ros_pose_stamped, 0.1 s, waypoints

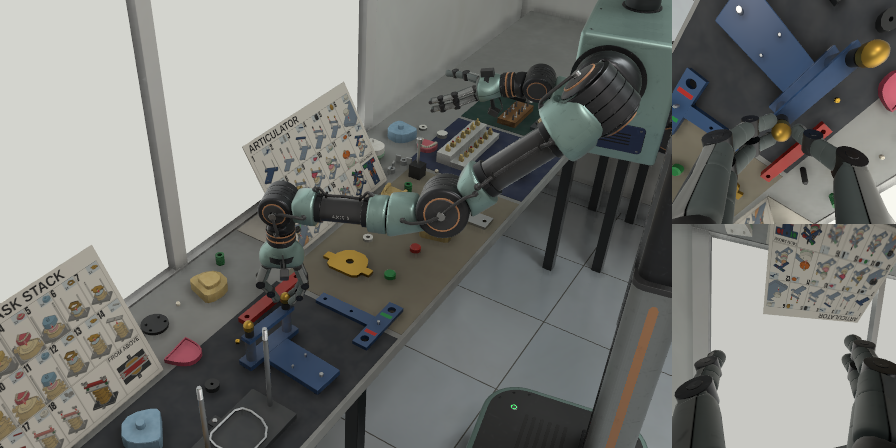R 474 -245 1134, 97 4 -25, -7 99 -12, 126, tips 0 -75 146, 12 74 147, -12 74 147. L 600 387 918, 0 0 -100, 88 48 0, 15, tips 0 16 145, 12 -16 146, -12 -16 147. Base. Camera -11 1476 2019, 33 -73 -59, -91 -41 0
right_pose: {position: {x: 0.4745, y: -0.2448, z: 1.1342}, orientation: {x: -0.064, y: 0.787, z: -0.026, w: 0.613}}
right_gripper: {position: 0.1261}
right_thumb: {thumb_x: 0.0000, thumb_y: -0.0749, thumb_z: 0.1456}
right_index: {index_x: 0.0115, index_y: 0.0736, index_z: 0.1467}
right_middle: {middle_x: -0.0115, middle_y: 0.0736, middle_z: 0.1467}
left_pose: {position: {x: 0.6002, y: 0.3867, z: 0.9176}, orientation: {x: 0.510, y: 0.860, z: 0.001, w: 0.001}}
left_gripper: {position: 0.0150}
left_thumb: {thumb_x: 0.0000, thumb_y: 0.0164, thumb_z: 0.1451}
left_index: {index_x: 0.0115, index_y: -0.0158, index_z: 0.1464}
left_middle: {middle_x: -0.0115, middle_y: -0.0155, middle_z: 0.1466}
base: {forward: 0.0000, left: 0.0000, turn_left: 0.000}

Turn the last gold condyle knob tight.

right_pose: {position: {x: 0.4746, y: -0.2448, z: 1.1341}, orientation: {x: -0.067, y: 0.788, z: -0.027, w: 0.611}}
left_pose: {position: {x: 0.5987, y: 0.3881, z: 0.9173}, orientation: {x: 0.122, y: 0.993, z: 0.000, w: 0.000}}
left_gripper: {position: 0.0268}
left_thumb: {thumb_x: 0.0000, thumb_y: 0.0224, thumb_z: 0.1451}
left_index: {index_x: 0.0115, index_y: -0.0218, index_z: 0.1464}
left_middle: {middle_x: -0.0115, middle_y: -0.0215, middle_z: 0.1466}
base: {forward: -0.0006, left: 0.0008, turn_left: 0.000}
